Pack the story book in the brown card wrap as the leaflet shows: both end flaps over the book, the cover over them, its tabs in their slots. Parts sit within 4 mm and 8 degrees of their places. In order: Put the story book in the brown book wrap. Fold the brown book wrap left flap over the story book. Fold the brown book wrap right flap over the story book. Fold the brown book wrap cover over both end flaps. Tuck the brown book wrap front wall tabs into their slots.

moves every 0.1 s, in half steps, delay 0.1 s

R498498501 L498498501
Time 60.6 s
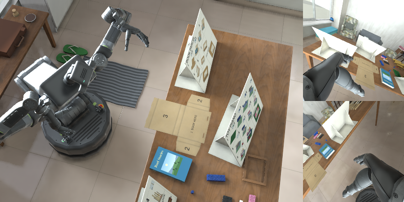C561 R402868423568563537510542410096t515488623i521606624m504606625r487607622l472604602e306867399 L481858529520555419404497474096t515512623i521394624m504394625r487393622l472396602e455890612

Lm500502500
Li498500500m500519499r500511501l500502501
Li496500500m500544485r500542494l502524507
Li495500500m502555462r502563467l506554496
Lm502541456r503551448l507561468
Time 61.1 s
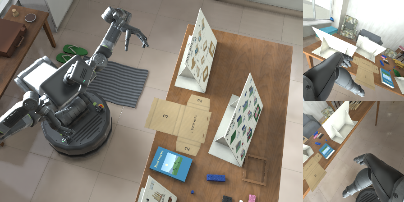C561 R402868423568563537510542410096t515488623i521606624m504606625r487607622l472604602e306867399 L481858529520555419404497474086t515512623i518395624m504428617r487423620l473411608e455890612

Li498500500m502517469r502523457l505538455
Ll501511465
Lm500501494l500500486
Lm500500496r500500498l501500497
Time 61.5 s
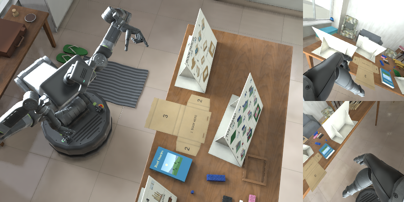C561 R402868423568563537510542410096t515488623i521606624m504606625r487607622l472604602e306867399 L481858529520555419404497474072t515512623i516395624m506456578r490460571l478462564e455890612

Rm500498500 Lr500500498l501500498
Ri498500500m500481499r500489501l500498501 Lr500500498
Ri496500500m500456485r500458494l502476507 Lr500500498l500500498
Ri495500500m502445462r502437467l506446496 Lr500500498
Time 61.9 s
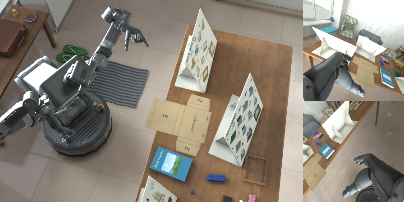C561 R402868423568563537510542410096t515488623i520606624m504594625r487599622l472602603e306867399 L481858529520555419404497474072t515512623i515395624m506456575r490461569l479462562e455890612

Rm502459456r503449447l507439468 Ll500500499
Ri498500500m502483469r502477457l505462455 Ll500499499
Rl501489465 Lr500499499
Rm500499494r500500496l500500486
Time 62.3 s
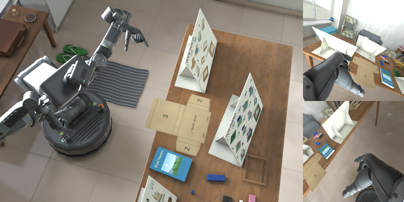C561 R402868423568563537510542410071t515488623i516604624m506544581r490539574l479538577e306867399 L481858529520555419404497474072t515512623i515395624m506456575r490461567l479461560e455890612

Rm500500496r500500498l501500497
R496496501m500500497r500500498l501500498 L496494501
R495488504r500500498e490486509 L495488504e497490503
R495478504499500498500r500500498l500500498e483472518 L493478504499500498500e494480506
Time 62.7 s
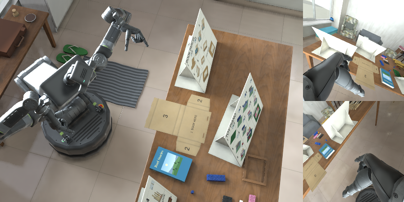C561 R402868423568563537510542410072t515488623i515605624m506544575r490539569l479538562e306867399 L481857529520555419404497474072t515512623i515395624m506456575r490460566l479461560e455890612

R494466506r500500498e476456522 L494468506e493470511
R495462504l500500499e476448522 L495462504e492460513
R497454503r500501499l500501499e476438524 L497456503e492450513
R496450501497500499500r500501499e477434526 L496450501500500500500e486444515
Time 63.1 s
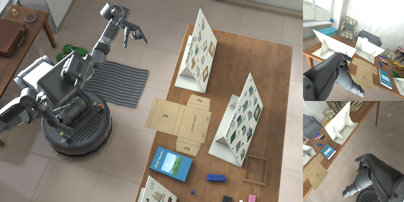C561 R401861424569562537511542410072t515488623i515605624m506544575r490539567l479538560e302860403 L480851530521555419404498474072t515512623i515395624m506456575r490460566l479461560e453884614

R496442501e477430528 L496442501497500499500e478436517
R496442501e479428528 L496440501e478434517
R498444501e481428527 L498444501e482434516
R500452500e484432522 L498452501e488440514
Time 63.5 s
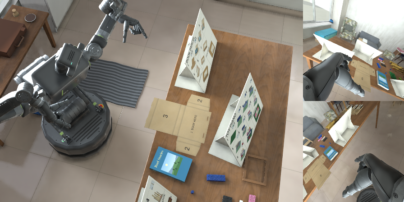C561 R400852424569562537511541409072t515488623i515605624m506544575r490540566l479539560e297847408 L479841530521554418404498474072t515512623i515395624m506456575r490460566l479461560e449872617

R499454498e484434522 L500454500e490442514
R499454498e485436519 L500452500e490442514
R498454501e486436521 L500452500e487440512
R500454500e488436521 L499454498e487442512
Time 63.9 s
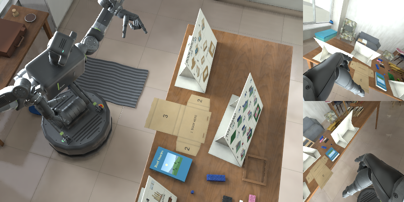C561 R400841425569562536511541409072t515488623i515605624m506544575r490540566l479539560e294834412 L479831531521554418404498474072t515512623i515395624m506456575r490460566l479461560e447861620

R499454498e488436521 L499454498e487440512
R499454498e489438518 L499454498e489442512
R499452498e491436518 L499452498e487440512
R499454498e491436518 L499454498e489440512
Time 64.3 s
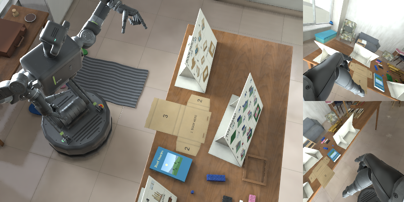C561 R400832425569563536511541409072t515488623i515605624m506544575r490540566l479539560e292821416 L479822530521554418404498474072t515512623i515395624m506456575r490460566l479461560e444849622

R501452497e492434519 L501452497e487438512
R501450497e493434519 L501450497e487436511
R501452497e495436518 L501450497e487436511
R501456496e494440514 L501454497e490440509
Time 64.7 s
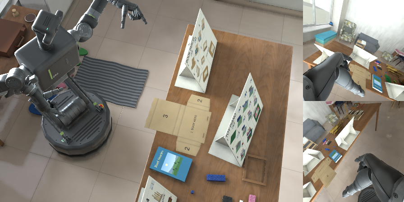C561 R400823425569562536511541409072t515488623i515605624m506544575r490540566l479539560e290808419 L479813530521554418404498474072t515512623i515395624m506456575r490460566l479461560e442837625

R501456496e497438516 L501454497e490440507
R503452495503500501500e497438516 L503452497e490438507
R503454497e499438515 L503452497e490438507
R503454497e498440513 L503454497503500501500e491440505
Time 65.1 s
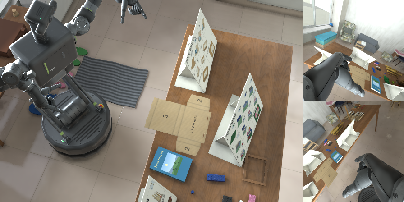C561 R400814424569562537511542410072t515488623i515605624m506544575r490540566l479539560e289796422 L479804530521554418404498474072t515512623i515395624m506456575r490460566l479461560e439825626

R501454496e498442513 L503454495e491440505
R501456496e497446511 L503456495e493444504
R501458496e497446511 L501456496e492448507
R503458495e499446511 L501456497e494448506
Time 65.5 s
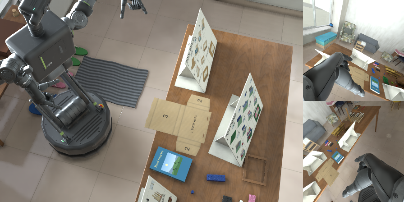C561 R401805424569563537511542410072t515488623i515605624m506544575r490540566l479539560e288785425 L480795530521555419404497474072t515512623i515395624m506456575r490460566l479461560e437813627

R503454497e499444511 L503454497e491444505
R503454497e501444510 L503454495e493444504
R503456495e501446508 L503454495e495446504
R503456495e501446508 L503454495e497448503
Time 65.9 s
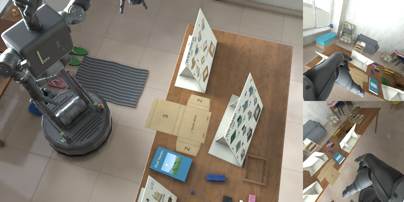C561 R401797424569563537511542410072t515488623i515605624m506544575r490540566l479539560e288774427 L480786530521555419404497474072t515512623i515395624m506456575r490460566l479461560e436803628

R503456495e501446508 L503454495e497448503
R501456497e501444508 L503456495e497448503
R501458496e501444508 L501458497e499452503
R501464497e500446506 L501464497e503458503
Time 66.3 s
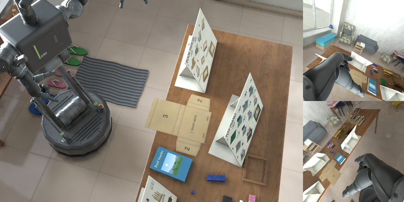C561 R401788424569563537511542410072t515488623i515605624m506544575r490540566l479539560e288764428 L480778530521555419404497474072t515512623i515395624m506456575r490460566l479461560e435793629

R503474497501500502500e499458504 L501472496e504468501
R501482497e501472504 L503480495e502478499
R501492496e499488504 L503490495501500502500
L501494497
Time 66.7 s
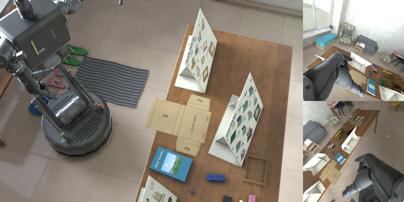C561 R401784424568563537510542410072t515488623i515605624m506544575r490540566l479539560e288755429 L480773529521555419404497474072t515512623i515395624m506456575r490460566l479461560e436786629

hold
hold
hold
hold
hold
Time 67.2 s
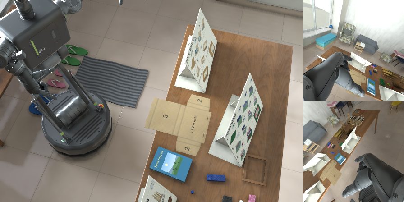C561 R401783424568563537510542410072t515488623i515605624m506544575r490540566l479539560e288755430 L480773529520555419404497474072t515512623i515395624m506456575r490460566l479461560e435785629

L503500497
L510504499502500499500
L519510500502502499500
L527518500504504499500
L535528497506508498500
L540536494508508498500e536548488
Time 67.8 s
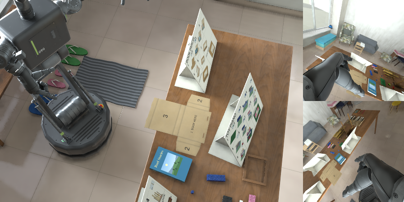C561 R401783424568563537510542410072t515488623i515605624m506544575r490540566l479539560e288755430 L483775530520556419403498475072t515512623i515395624m506456575r490460566l479461560e438789629

L544544488510512497500e545558482
L545552477511514496500e552566473
L545560465515518493500e556566463
L544572448519522494500e558568452
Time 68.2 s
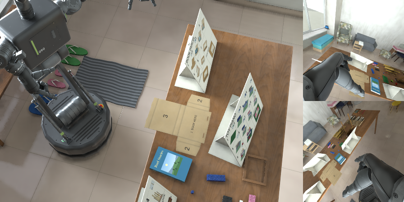C561 R401783424568563537510542410072t515488623i515605624m506544575r490540566l479539560e288755430 L491783529514560421402500482072t515512623i515394624m506456575r490460566l479461560e446799626

L540590428522530497500e565570440
L535616405524538503500e565568427
L526642385524546509500e559572420
L510660373525552511500e554574407
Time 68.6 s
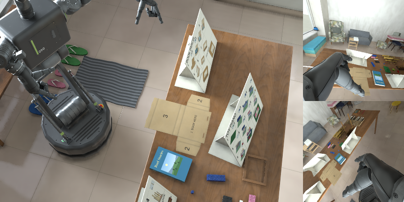C561 R401783424568563537510542410072t515488623i515605624m506544575r490540566l479539560e288754430 L499801517500571429400502503072t515512623i515394624m506456575r490460566l479461560e458813615

L489674367526558510500e548580399
L469676363523562507500e538580389
L454666361516564505500e527574388
L442656359508564506500e519568381
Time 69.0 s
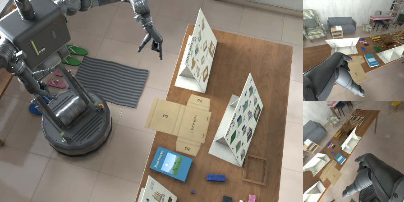C561 R402783424568563537510542410072t515488623i515605624m506544575r490540566l479539560e288755430 L498834493470580448408492539072t515512623i515394624m506456575r490460566l479461560e469828596

L431646362504562505500e510560379
L420640368501562502500e499556379
L410632375497558499500e490550382
L403626386496556495500e483544386
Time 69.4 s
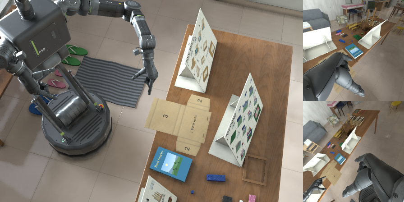C561 R402783423568563537510542410072t515488623i515605624m506544575r490540566l479539560e288755430 L486864466449580470434486574072t515512623i515394624m506456575r490460566l479461560e472840573

L398618398495552491500e476538392
L398610409494548489500e472530398
L401596420492544488500e466526408
L410584434491538486500e465520417
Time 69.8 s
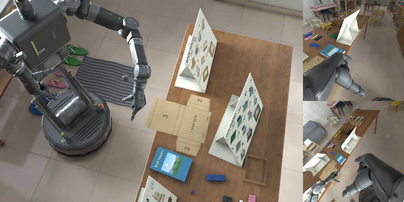C561 R402783423568563537510542410072t515488623i515605624m506544575r490540566l479539560e288755430 L467888445445583488464490593072t515512623i515394624m506456575r490460566l479461560e469848550

L417576444491536486500e464518427
L429564453493530485500e467512435
L438552463493526485500e470510445
L449538472494520487500e474506458
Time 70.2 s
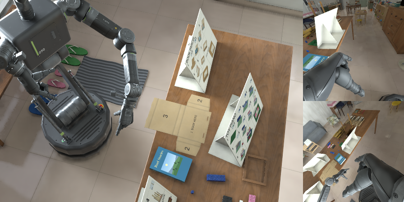C561 R401784423568563537510542410072t515488623i515605624m506544575r490540566l479539560e288755430 L452904433451587498488496599072t515512623i515394624m506456575r490460566l479461560e463851535

L462528481494516489500e480504469
L475520487496510493500e486502477
L487508494497506497500
hold
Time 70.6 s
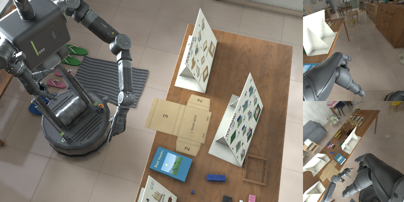C561 R401783423568563537510542410072t515488623i515605624m506544575r490540566l479539560e288755430 L444911428457590501500499600072t515512623i515394624m506456575r490460566l479461560e459852528

L499498503
hold
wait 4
L501496504
hold
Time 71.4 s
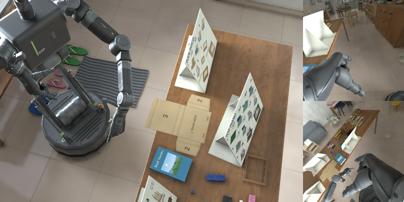C561 R401783423568563537510542410072t515488623i515605624m506544575r490540566l479539560e288755430 L443911427458591500501500600072t515512623i515394624m506456575r490460566l479461560e458852527

L501496504
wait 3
R501496502501502497500
R501496497503502495500
R501494491503504491500
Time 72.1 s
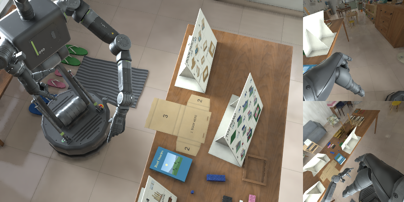C561 R401783423568563537510542410072t515488623i515605624m506544575r490540566l479539560e288755430 L444911428458591500501500600072t515512623i515394624m506456575r490460566l479461560e459852527

R501492483504506486500e487510500
R501490477507508481500e484512501
R502488472507510477500e480516498
R500486468510510472500e477522495
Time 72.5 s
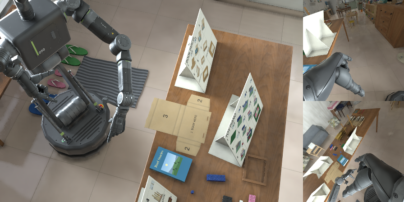C561 R402782419575555537511545411072t515488623i515605624m506544575r490540566l479539560e286757429 L444911428458591500501500600072t515512623i515394624m506456575r490460566l479461560e459852527

R498486461511512469500e475526493
R497484457514512464500e472532492
R494482454514514460500e470536491
R491482451518514457500e467542489
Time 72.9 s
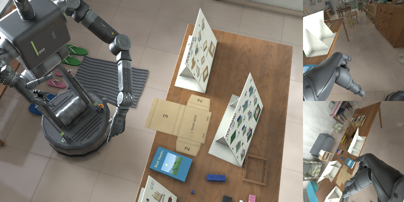C561 R403780413585539535513549414072t515488623i515605624m506544575r490540566l479539560e281762428 L444911428458591500501500600072t515512623i515394624m506456575r490460566l479461560e459852527

R488482449521512453500e467546489
R484484450522510449500e469552489
R480486452524510444500e469556487
R477488455526508443500e470560486
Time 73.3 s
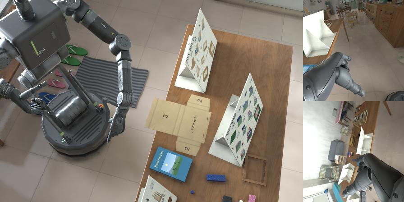C561 R401775401595503530523557421072t515488623i515605624m506544575r490540566l479539560e275771425 L444911428458591500501500600072t515512623i515394624m506456575r490460566l479461560e459852528

R475490460527506441500e474562485
R470496465529502438500e476570484
R466500473530498436500e480574483
R466508477534494435500e486576481
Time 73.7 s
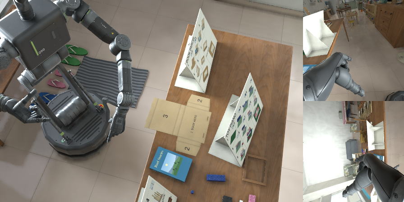C561 R397772392589462523543559431072t515488623i515606624m506544575r490540566l479539560e270783422 L444911428458591500501500600072t515512623i515394624m506456575r490460566l479461560e459852528

R465524484539490437500e492576482
R470546491543486444500e495566485
R476568497548480453500e500560485
R482588504555474462500e501548489
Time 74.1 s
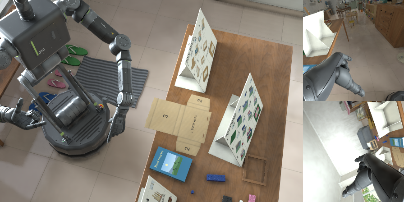C561 R389775387566425512569553450072t515488623i515606624m506544575r490540566l479539560e268797419 L444911428458591500501500600072t515512623i515394624m506456575r490460566l479461560e459852528

R487594506566468464500e505550488
R492594507582462459500e508554487
R494576506595456449500
R499572503604454444500
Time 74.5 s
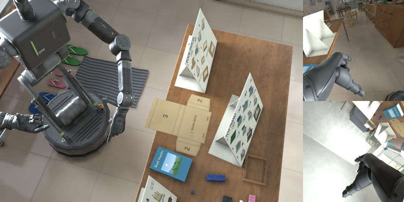C561 R385792386545412485588547489072t515488623i515606624m506544575r490540566l479539560e269807416 L444911428458591500501500600072t515512623i515394624m506456575r490460566l479461560e459852528

R500558500606454437500e523560480
R504552501605454433500e531558480
R509548503603454427500e535558478
R514554506603454427500e540558479
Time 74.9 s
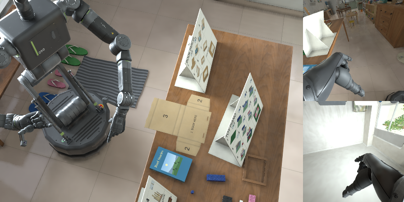C561 R384805383526428436593500538072t515488623i515606624m506544575r490540566l479539560e273818413 L444911428458591500501500600072t515512623i515394624m506456575r490460566l479461560e459852528

R516552510596456427500e543556482
R519552515592458427500e545548482
R521554521588460428500e547544483
R524552524581464430500e549540482
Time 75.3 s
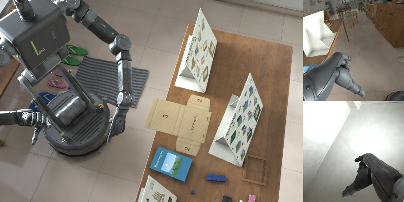C561 R387818383527472408564433539072t515488623i515606624m506544575r490540566l479539560e281829409 L444911428458591500501500600072t515512623i515394624m506456575r490460566l479461560e459852528

R524550528576468434500e550536484
R525548532570470436500e550530484
R524544534565474440500e550526486
R522542537560478443500e550524486
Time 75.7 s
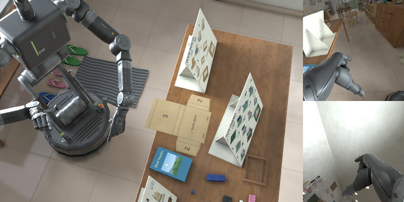C561 R392829388544507411522402503072t515488623i515606624m506544575r490540566l479539560e291836407 L444911428458591500501500600072t515512623i515394624m506456575r490460566l479461560e459852528

R520538538555482449500e549522489
R516534537550486453500e547516489
R513530534545488456500e543512490
R512526532540490462500e541508491
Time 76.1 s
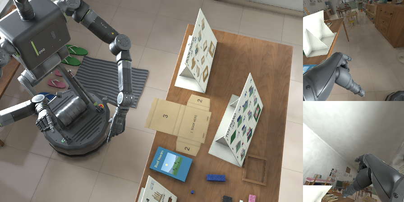C561 R396838395561522424491407465072t515488623i515606624m506544575r490540566l479539560e300840405 L444911428458591500501500600072t515512623i515394624m506456575r490460566l479461560e459852528

R510524530535492466500e537508492
R507520529531494471500e537508497
R506518525526496475500e530506497
R505514522522498478500e526504496
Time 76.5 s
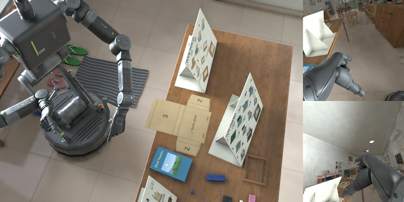C561 R399844401571525434473423442072t515488623i515606624m506544575r490540566l479539560e308842404 L444911428458591500501500600072t515512623i515394624m506456575r490460566l479461560e459852528

R502510520517498482500e524502497
R501508516515500487500e518502496
R500504513510500491500e514502498
R501502508506500494500e508500498
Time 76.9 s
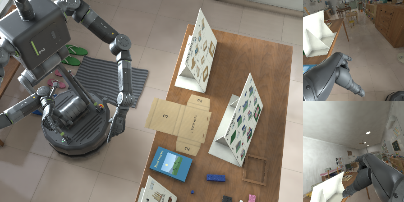C561 R399846405575525438466435432072t515488623i515606624m506544575r490540566l479539560e312842403 L444911428458591500501500600072t515512623i515394624m506456575r490460566l479461560e459852527

hold
hold
R501498504500500500500
hold
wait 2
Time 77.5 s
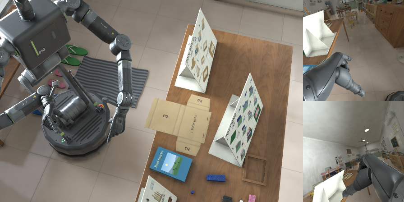C561 R399847406575525439464439430072t515488623i515606624m506544575r490540566l479539560e314842403 L444911428458591500501500600072t515512623i515394624m506456575r490460566l479461560e459852528

hold
R499496504
R500494506
hold
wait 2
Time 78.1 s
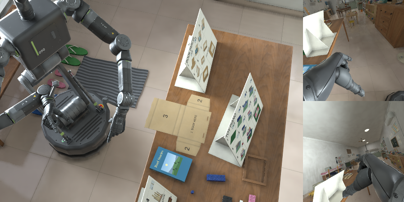C561 R399847406575525439464439430072t515488623i515606624m506544575r490540566l479539560e314842403 L444911428458591500501500600072t515512623i515394624m506456575r490460566l479461560e459852528

hold
B504499502
B511497506
B519495510
B527494514
B534492518
